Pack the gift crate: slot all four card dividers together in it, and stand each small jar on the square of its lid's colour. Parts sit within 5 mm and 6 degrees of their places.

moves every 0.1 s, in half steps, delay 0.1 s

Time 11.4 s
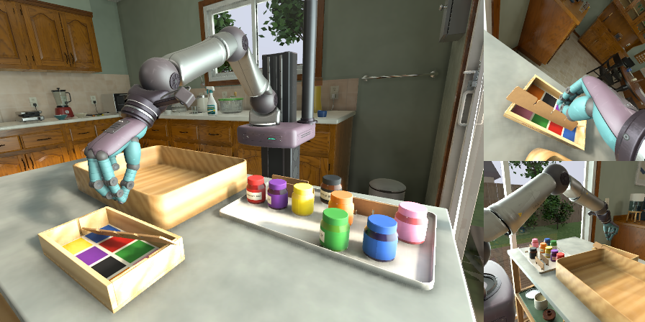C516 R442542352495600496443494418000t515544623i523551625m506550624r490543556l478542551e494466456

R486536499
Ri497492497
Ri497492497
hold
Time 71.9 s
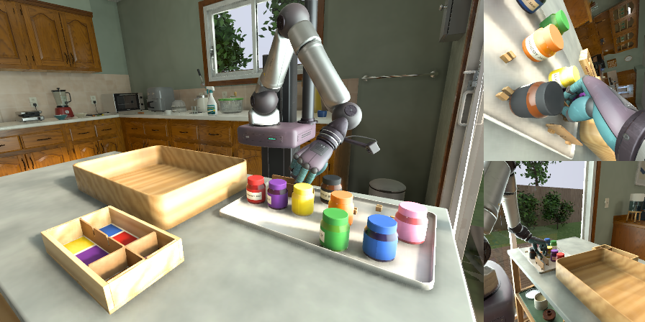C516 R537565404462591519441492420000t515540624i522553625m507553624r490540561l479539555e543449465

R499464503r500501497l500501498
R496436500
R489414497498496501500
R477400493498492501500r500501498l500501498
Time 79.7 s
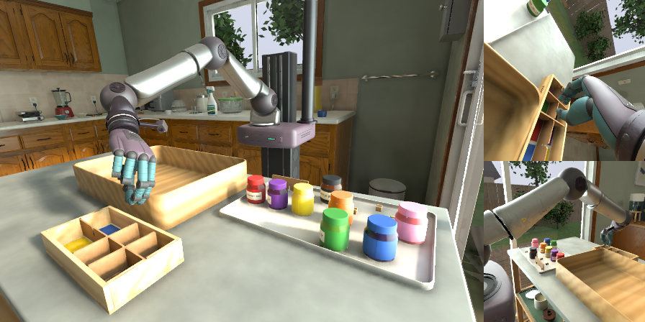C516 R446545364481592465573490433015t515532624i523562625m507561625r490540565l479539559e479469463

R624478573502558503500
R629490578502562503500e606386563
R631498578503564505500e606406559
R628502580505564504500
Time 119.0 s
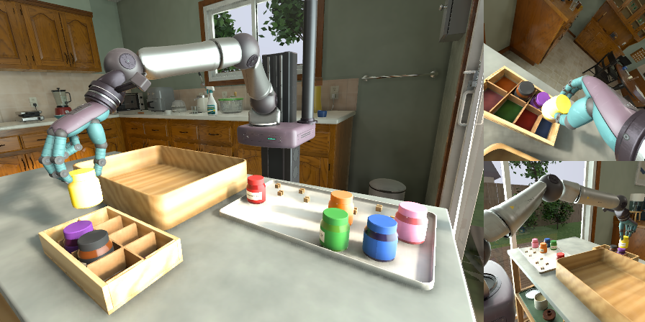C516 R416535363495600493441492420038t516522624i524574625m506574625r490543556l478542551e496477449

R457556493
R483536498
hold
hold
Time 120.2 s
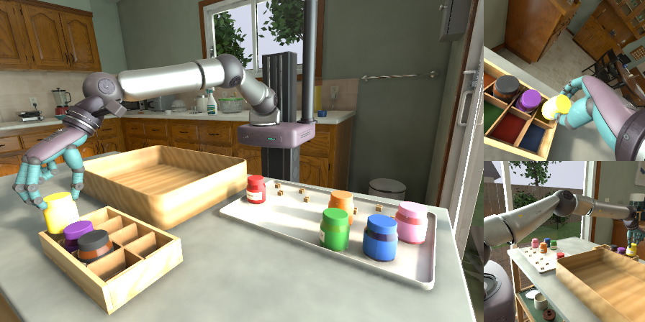C516 R409544361495600493441491420038t516522624i524574626m506574625r490543556l478542551e490484449

R503504505
R503512505
R503524505502500499500
R502536503
R500544504
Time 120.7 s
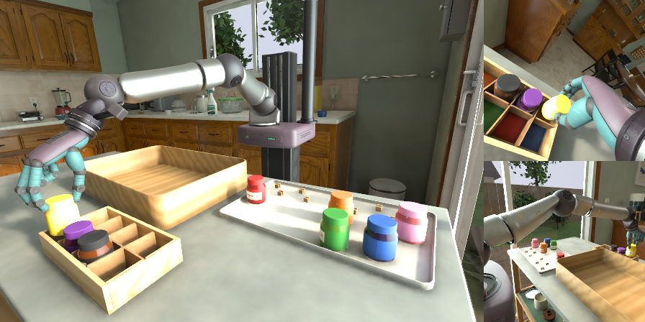C516 R409547362495600493441491420038t516522624i524574626m506574625r490543556l478542551e491485448

R500548504
R500540504501500502500
R502532503
R501516502
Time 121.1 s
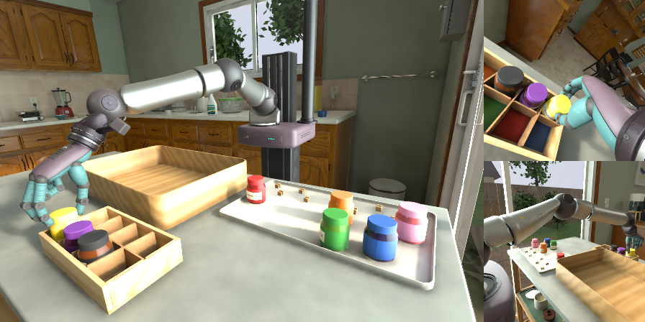C516 R409554362495600494441492420038t516522624i524574626m506574625r490543556l478542551e490488448

hold
hold
hold
hold
Rt501511498i499494499m500495499
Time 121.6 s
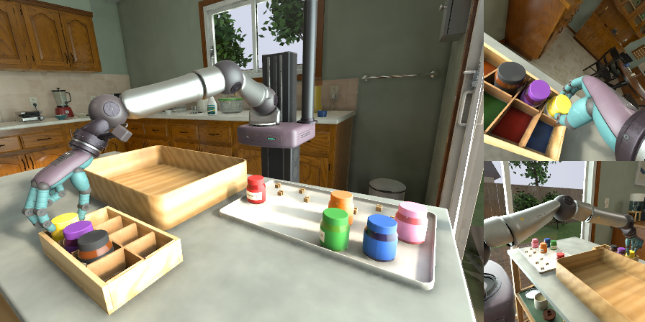C516 R409556362494600494441492420038t516522624i524574626m506574625r490543556l478542551e490489447

R500498504t500500501i500499500m500499500
Rt500498500i500502500m500502500
R500494504t500496500i500505500m500504500
R502480503t500492499i500508500m500509500r500499502l500499501
R506460506t500492500m500508500r500497503l501497503
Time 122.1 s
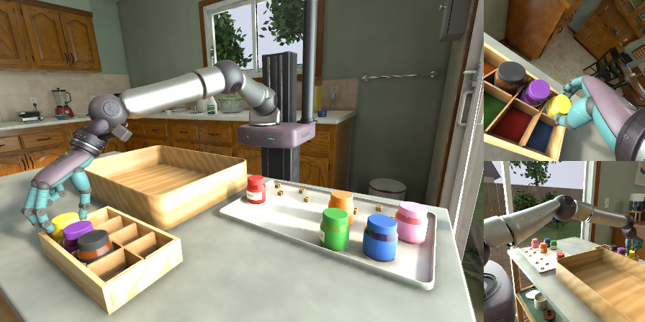C516 R409555362495600494441492420047t516517624i524579626m506578625r490542556l478542551e490488447

R531444517500498500500t500495500i500503500m500503500r500498506l500499504e537450499
R562440531500494500500i499500500r500499504l500499503e567418503
R594450547502490499500r500500503l501499506
R618464556502486499500r500500502
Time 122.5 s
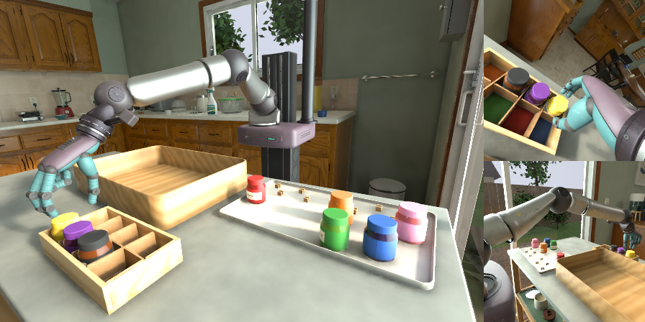C516 R417547365495600494443492418055t515512624i524582626m506582625r490540561l478540555e499476448

R631480562503480498500i500499500r500500502
R638490565505476497500r500500502
R639496567505474497500r500500502e561400557
R637498568505474497500r500500502e554410561
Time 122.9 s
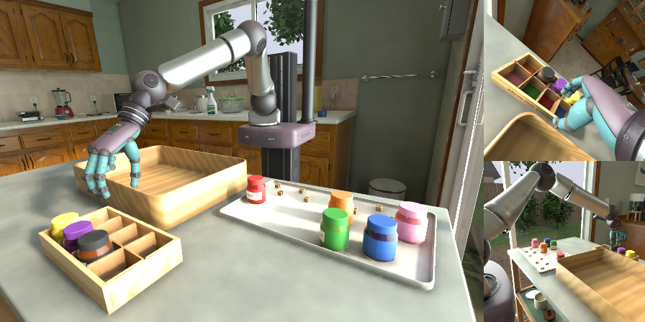C516 R438544375496600495453494412055t515512624i524581626m506582625r490540564l479539559e512457456

R636500566505474497500r500500502e549418564
R636500566505474497500e541426566
R636500566503474498500e538432568
R636498566503474498500
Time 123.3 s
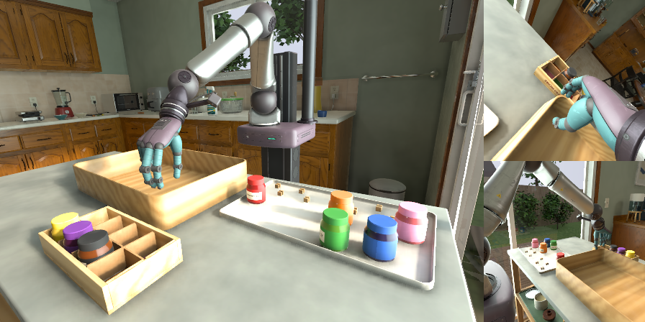C516 R461544386498600497466496406055t515512624i524581626m506582625r490540566l479539559e519444467

R636498566503474498500
R635498565505474497500
R635502565505476497500
R635506565505478497500
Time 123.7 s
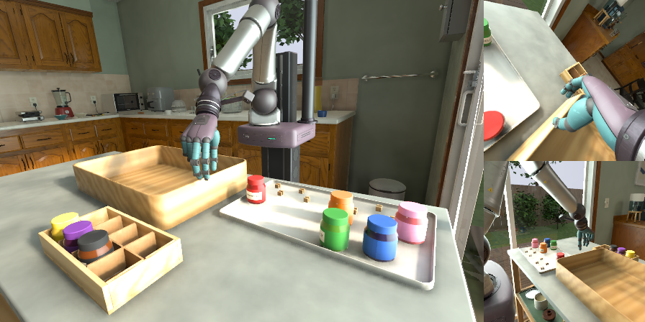C516 R480544395499600498478498403055t515512624i524581626m506582625r490540566l479539559e523437476

R632512564503482498500
R621520561502486499500e515476549
R592528546
R560534532
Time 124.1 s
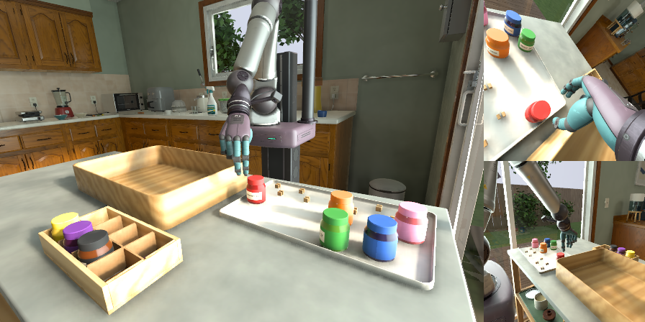C516 R503547405499600500488500401055t515512624i524581626m506582625r490540566l479539559e526430488

R529526518
R512516509
hold
hold
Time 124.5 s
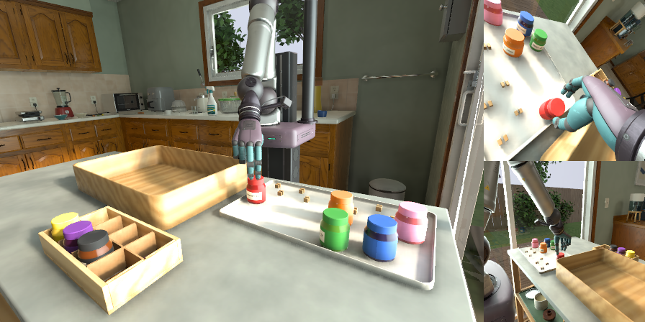C516 R507550407499600500488500401055t515512624i524581626m506582625r490540566l479539559e523430488

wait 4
R498500504
hold
hold
R498498501
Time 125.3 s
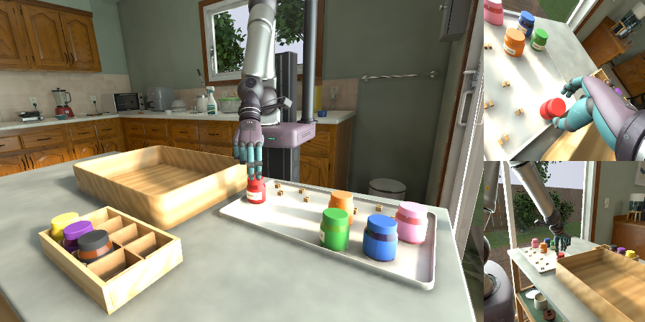C516 R507551407499600500488500401055t515512624i524581626m506582625r490540566l479539559e523430488

hold
hold
R499498503
R499504503499498498500
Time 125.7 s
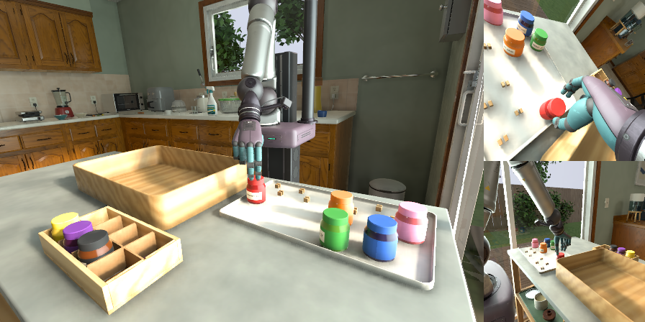C516 R507551407499600500488500401055t515512624i524581626m506582625r490540566l479539559e523430488

R499516503e486506487
R499528503501500497500t500511500i500489500m500489500e488512479
R501532502t500509499i500496499m500496499e503514470
R501526502t500504500i500497500m500496500e510512473
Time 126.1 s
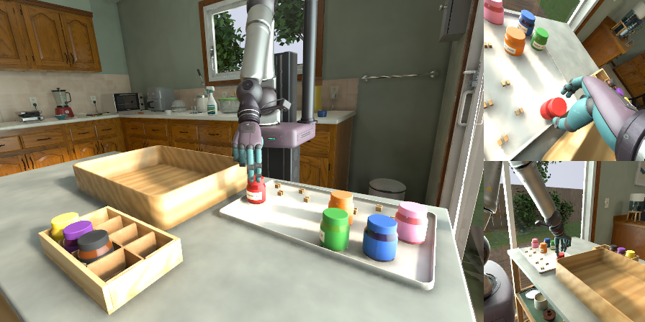C516 R507553407500600500489500401052t515513625i524579626m506580625r490540566l479539559e521431486

Rt500501500i500498500m500499500e512508484
Rt501515497i499489498m500491498r500500498l500501499
Rt502529492i499483496m499485495r500500497l500500497
R500492504t503535488i498481495m499483494
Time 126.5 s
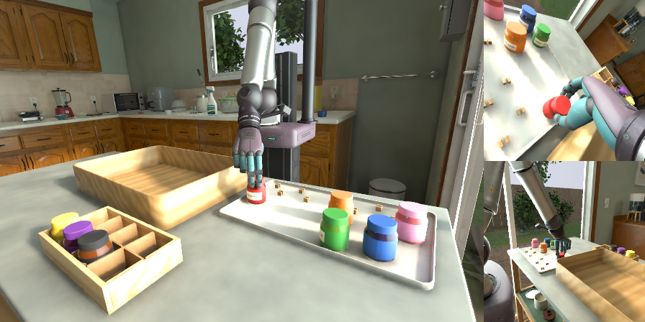C516 R507556407501600500489500401039t515520624i524573625m506574625r490540565l479539559e523433483

R499478503r500500497l501500497
R497460499t503534488i498481495m500483494r500500497
R492438498498498501500t503532489m500483495l501501498
R488424495t503530491i498483496m500485496r500500497l500500498
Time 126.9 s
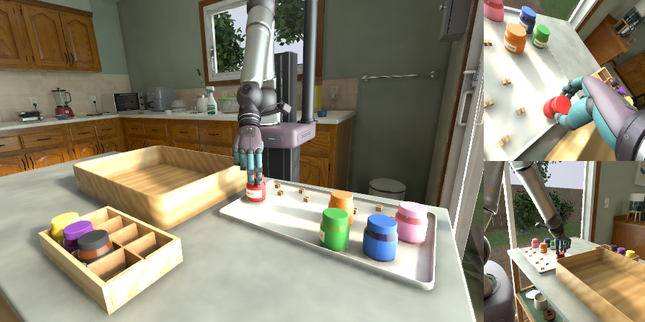C516 R507554407501600500489500401037t515521624i524573625m506573624r490540562l479539556e521432485

R476410491500498500500t502525493i498485497m500487497l500500498
R456398480500496500500t502522495i498487498m500489497r500501497l500500498
R430396467502494499500t501519496i498489498m500490497l500501498
R407410455501490502500t501516497i498490498m500492498
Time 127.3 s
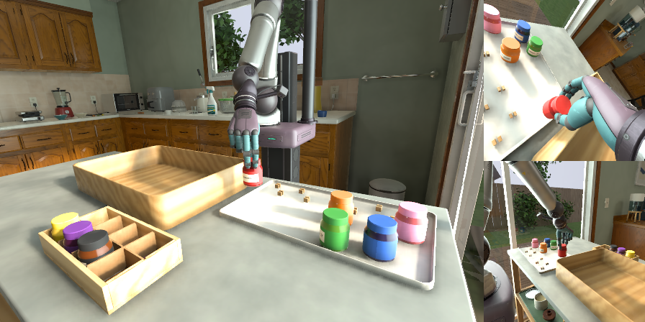C516 R503538404501600499491499400037t515521624i524572626m506573625r490540558l479540553e529429492

R389430444501488502500t501514497i499492498m500494498r500501498l500501499
R379454439500486500500t501513497i499493498l500501499
R373472433500486500500t501515497i499492498r499501499
R372486431499486498500t502519496i499490498m500492498r499502499l500501499
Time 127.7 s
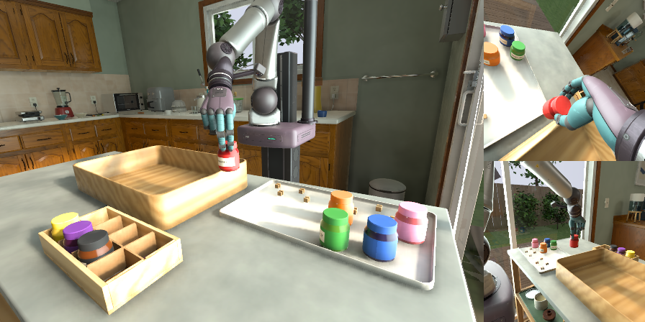C516 R485528394500600500498501400038t515520624i524572625m506573625r490541556l478541551e524433483

R372494431500488500500t502524494i498488498m500489497
R370496432497488499500t503525493i498487497
R370500432498488501500
R370502432497486499500t502523494i499488497e406592423
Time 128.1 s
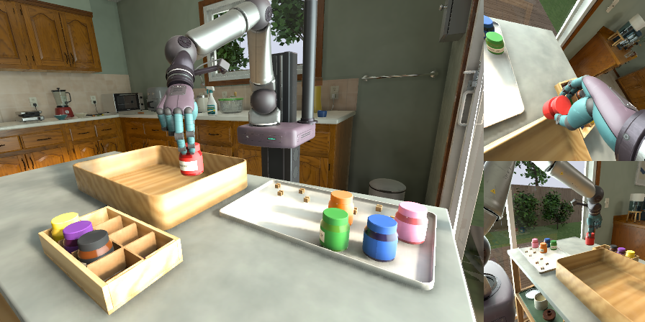C516 R467527384501600501504501400037t515520624i524572625m506573625r490543556l478542551e514440473

R370510432498486501500
R373522433498488501500t501521495m500490497
R383540439498490501500t501520495i498489498
R400562447m500491497
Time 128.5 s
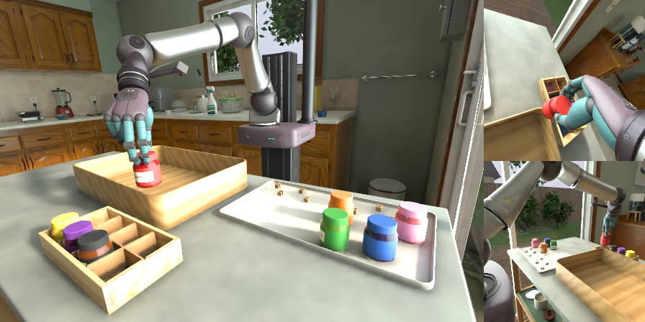C516 R443529371500600501512501401037t515520624i524572625m506573625r490543556l478542551e494461459

R424572461497494499500t502519496
R455570478
R478554490
R493530500498500501500
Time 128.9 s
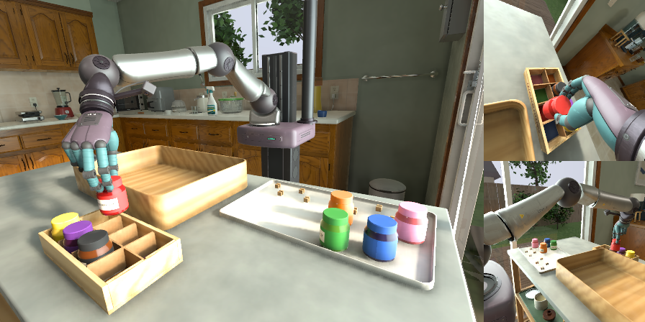C516 R431540365501600501515501401038t515520624i524572626m506573625r490543556l478542551e483476455

Rt501519496i499490498m500492498
R501502502
hold
Rt501518496
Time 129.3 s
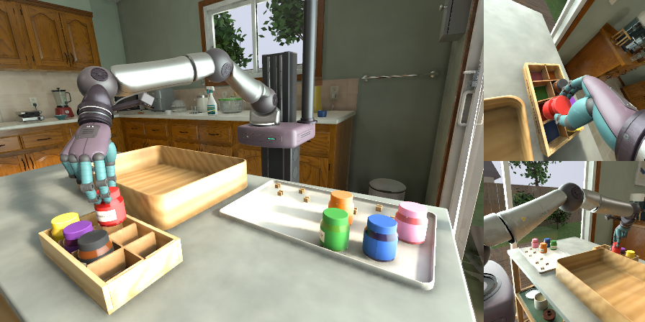C516 R430544365501600500515500401038t515520624i524572626m506573625r490543556l478542551e482479455

hold
hold
hold
R502496503
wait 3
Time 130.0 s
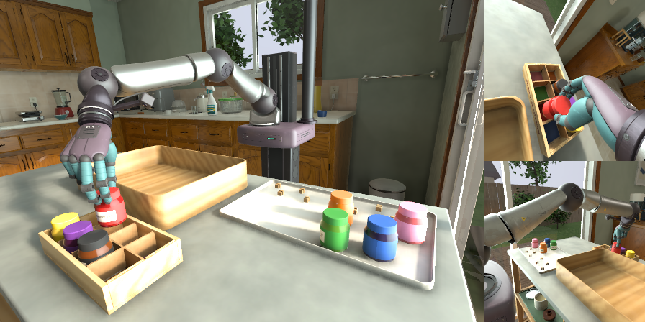C516 R431544364500600500515500401038t515520624i524572626m506573625r490543556l478542551e483479455

R501504502
R501512502
R501526502
R500536504
R500544504498502501500
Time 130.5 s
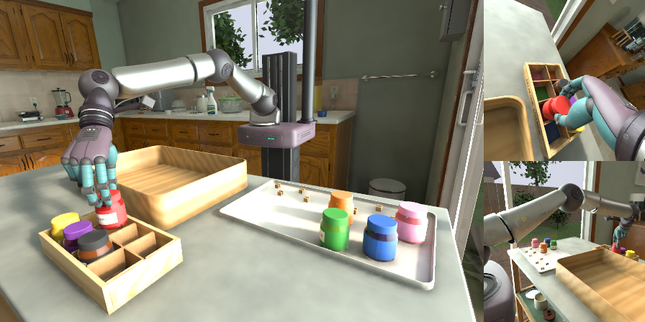C516 R431547364500600500515500401038t515520624i524572626m506573625r490543556l478542551e482480455

R500546504
R502540503
R501530502
R501518502
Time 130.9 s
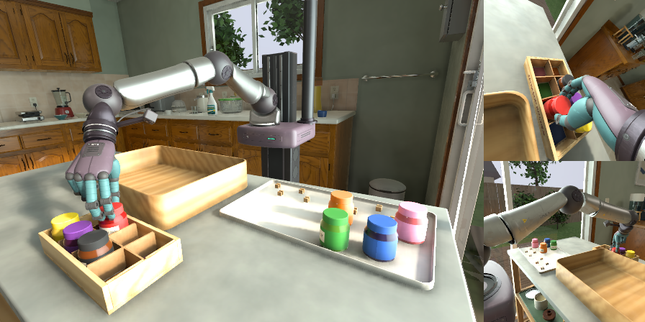C516 R431554364500600500514500401038t515520624i524572626m506573625r490543556l478542551e482482454

hold
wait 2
R500498504t501509499i499495499m500496499
R500496504t501500500i500499500m500499500
Rt500498500i500502500m500502500
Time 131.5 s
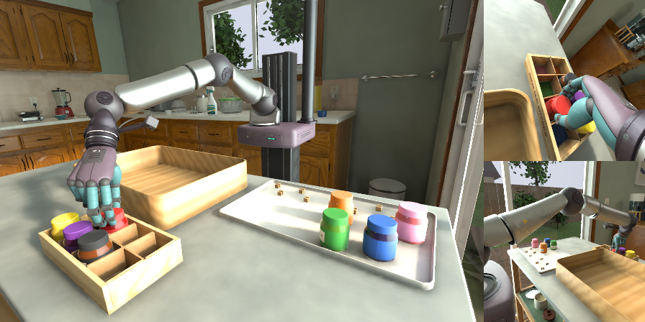C516 R431556364500600500514500401038t515520624i524572626m506573625r490543556l478542551e482482454

R499494503t500496500i500504500m500504500
R499480503t500493500i500509500m500509500r500499502l500499501
R505462501t500493500i500508500r501497503l501498505
R531448501t500496500i500505500m500505500r500499505l500499504e530462499
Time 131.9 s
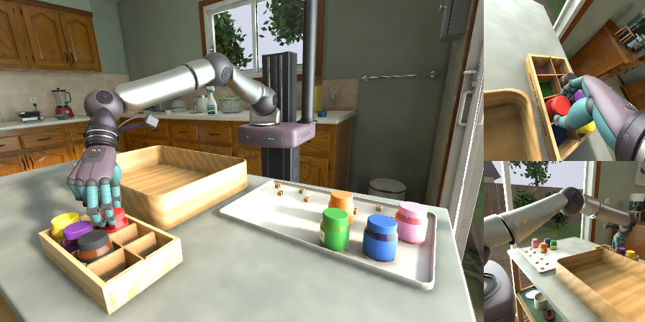C516 R431554364500600500514500401050t515514624i524579626m506579626r490542557l478541551e482481454

R563444500t500499500m500501500r500499504l501498504e552440498
R597450496t500501500r500501505l500499504e575424498
R621462497r500499505l501499504e586420501
R636476495r500499505
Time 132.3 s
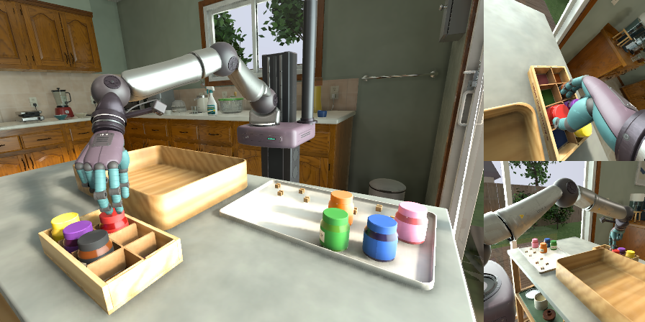C516 R441546364500600499514499401055t515512624i524582626m506582626r490541562l478539557e493469454

R641486496r500499503
R644492497l500500501
R644496497
R643498495
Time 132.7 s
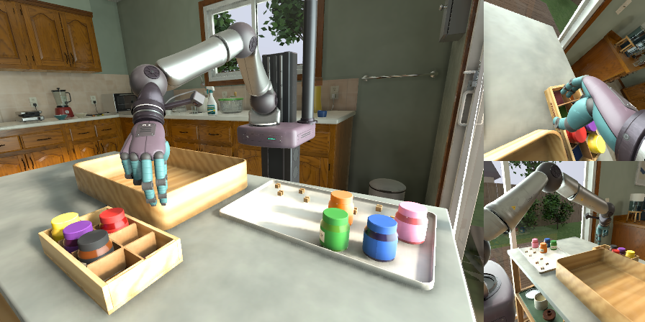C516 R464544362500600499514499401055t515512624i524582626m506582626r490540566l479539559e507459456

R643498495e584468509
R643498495e584472509
R643496495e582478510
R643496495e579480512
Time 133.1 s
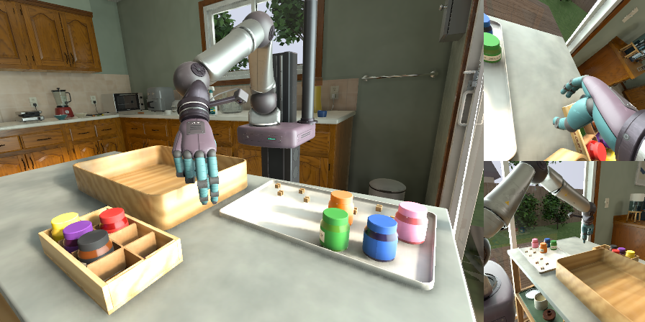C516 R487544361500600500514500401055t515512624i524582626m506582626r490540566l478539559e520453458

R643498495e579486512
R643498495e579490512
R641498496e580496511
R641498496
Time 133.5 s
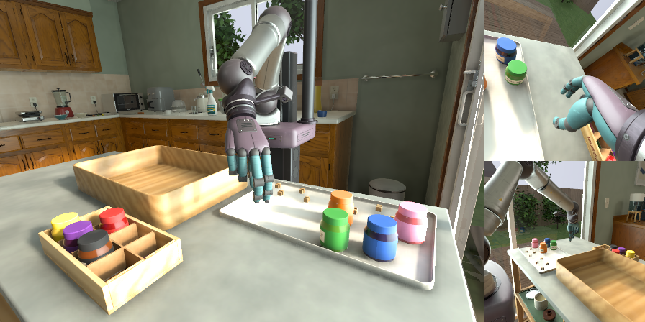C516 R511544360500600500514500401055t515512624i524582626m506582626r490540566l478539559e533451460

R643498495
R643498495
R643498495
R643498495
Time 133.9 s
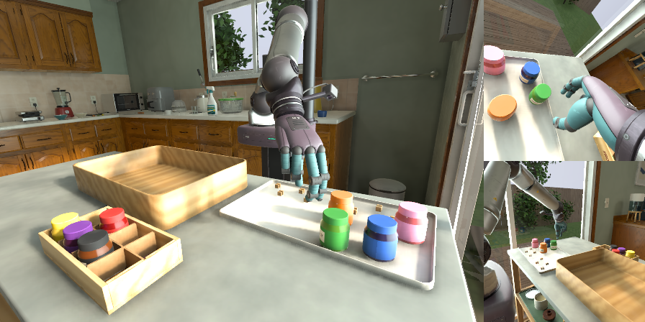C516 R534544359500600500514500401055t515512624i524582626m506582626r490540566l478539559e546452462

R643498495500498500500e590528512
R643502495
R641506496
R636512495500500500500
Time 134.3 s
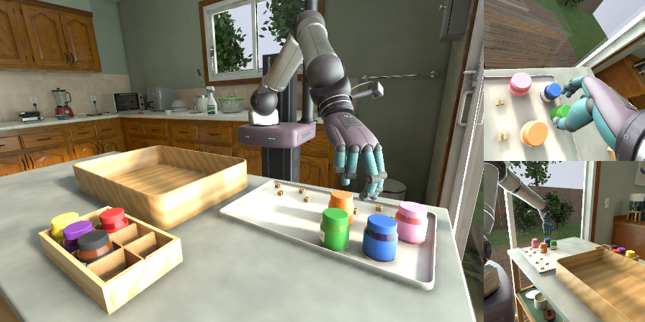C516 R557544357500600500515500401055t515512624i524582626m506582626r490540566l478539559e560456464

R625518496
R596528497
R560532500
R529524502
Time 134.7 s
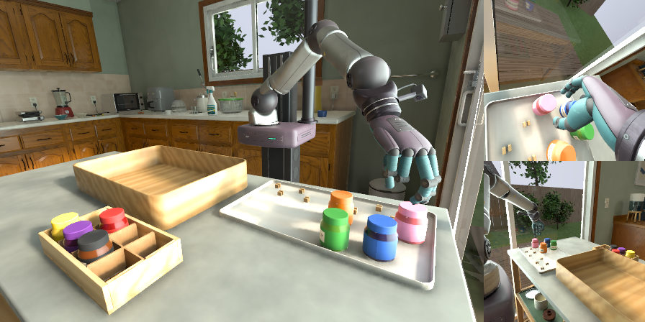C516 R576548356500600500515500401055t515512624i524582626m506582626r490540566l478539559e570463465

hold
hold
hold
hold
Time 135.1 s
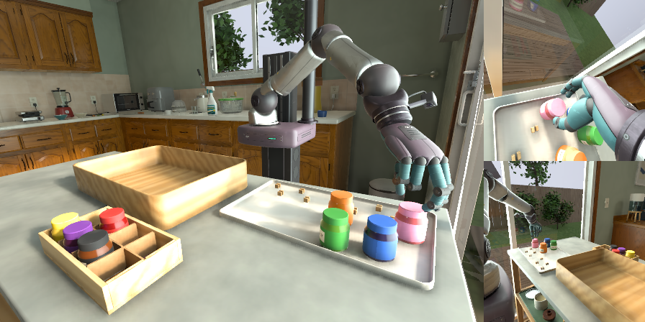C516 R579550356500600500515500401055t515512624i524582626m506582626r490540566l478539559e571464465

hold
hold
R497498502
hold
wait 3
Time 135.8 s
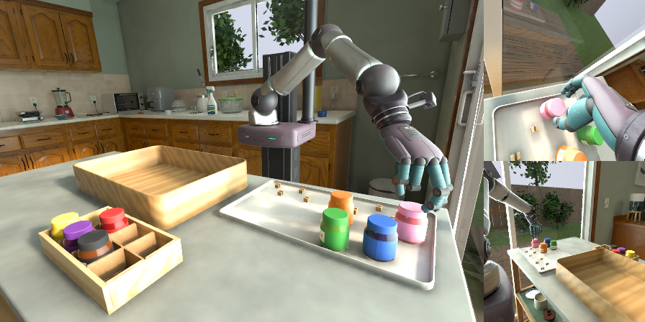C516 R578550356500600500515500401055t515512624i524582626m506582626r490540566l478539559e570464465

R499512503
R499524503t500506500i500494500m500494500
R499534503t500503500i499498500m500498500
R499532503t501515498i499493499m500493498r500500498l501500499
R499522503t500504500i500494500m500495500r499500500l501500500
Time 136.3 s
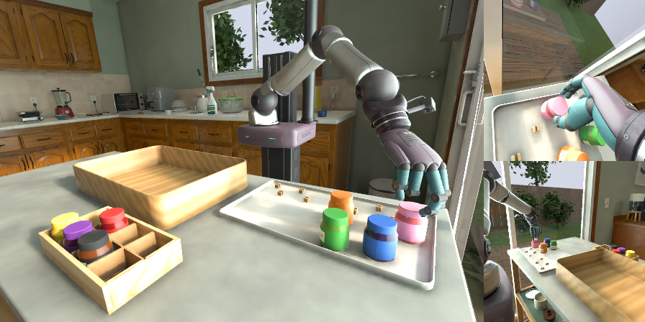C516 R578553356500600500515500401048t515516624i524578626m506578626r490540566l478539559e570465464

Rt500499500r500500501
R499504503t500504500i500497500m500499500r500500501
R499498503t501521495i499492498m500493497r500501498l500501498
R499482503t503535489i498487496m500488495r500500497l500500497
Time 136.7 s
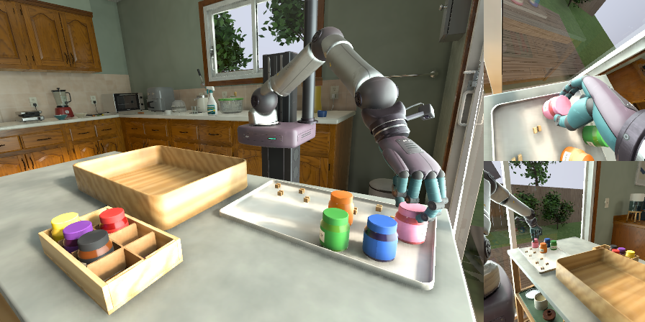C516 R578556356500600500515500401041t515519624i524574626m506574625r490540566l479539559e570466463

R497460502t504535488i498484496m500486495r500500497
R487428501t504535488i498481496m500483495r500500497l501500498e498476517
R472402500r500500497l501501498
R441394498500502500500t503533489r500500497l501501498
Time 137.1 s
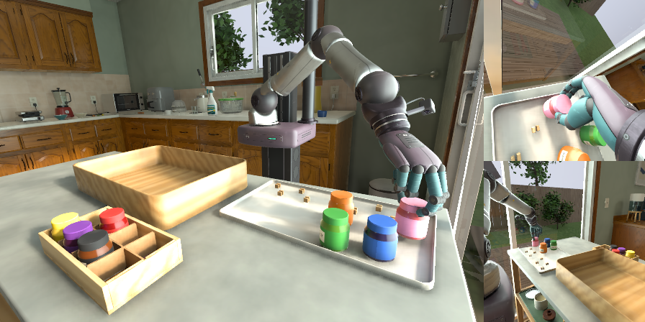C516 R577550356500600500515500401037t516523624i524575625m506574625r490540562l479539556e570463465

R409406495500504500500t503530490i498483496m499485495r500500497l500500498
R378436493500508500500t502526492i498485497m499487496l500500498
R360464491500508500500t502523493i498487497m500489497r500501497l500500498
R353484491500510500500t502521495i498489498m500490498l500501498e437484479
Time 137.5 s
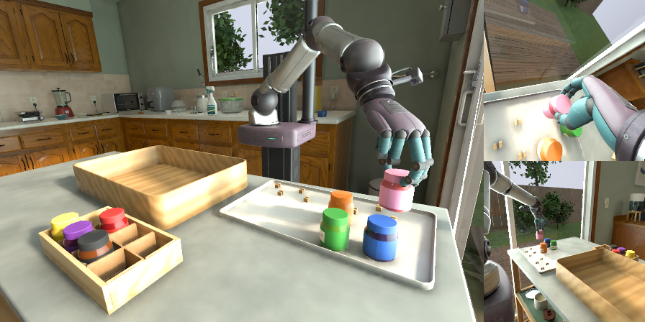C516 R563536355500600500512500401037t515522624i524574625m506574625r490540559l479540553e561456465

R352492492500510500500t502519495m500491498r500501498e436492475
R350496493500510500500t502518496i498490498r500501498l500501499e436498475
R350498493500510500500m500492498l500501499
R349498491500512500500t502519495m500491497r499501499
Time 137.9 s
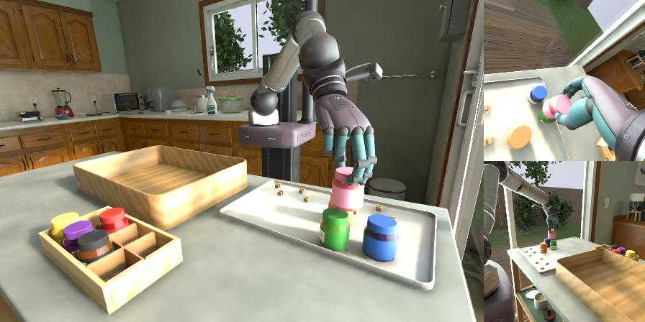C516 R542535353500600500508500400038t516522624i524575625m506574625r490541557l478541552e553455462

R349496491498512501500t502522494i499489498r499501499
R349496491498512501500t502523494i499488498m500490497r499502499
R352496492498510501500t501525493i499487497m500489497
R352496492500510500500e428526468
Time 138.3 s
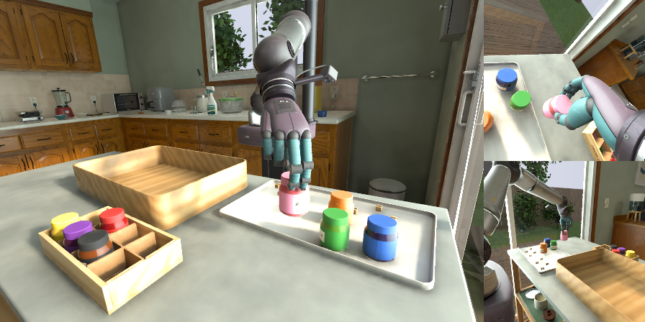C516 R514535351500600500500500400038t516522624i524575626m506574625r490543556l478542551e538456457

R349496491500510500500e425532467
R349498491500512500500e423538467
R349498491500512500500e417542470
R350502493497510499500e411546471
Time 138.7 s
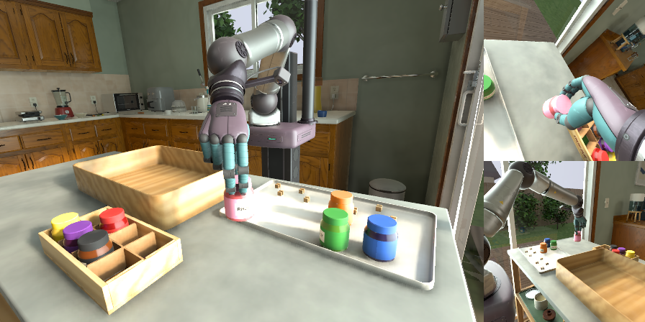C516 R490536349500600500494500400037t516522624i524574625m506574625r489543556l478542551e526461452

R352506492497508499500
R357516493498506501500
R369526493500506500500
R403536496
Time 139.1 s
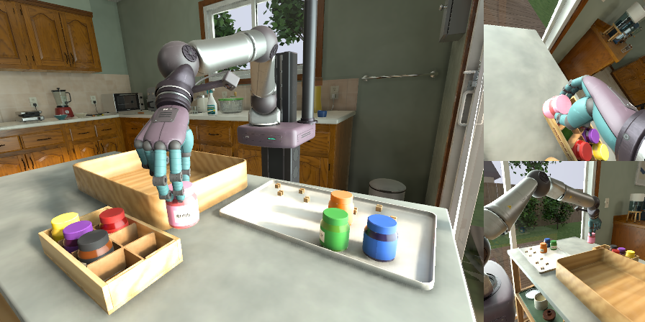C516 R466537347500600500490500401037t515522624i524574625m506574625r489543556l478542551e511471448

R437540500
R470528501t502524494
R489514502498500501500
hold
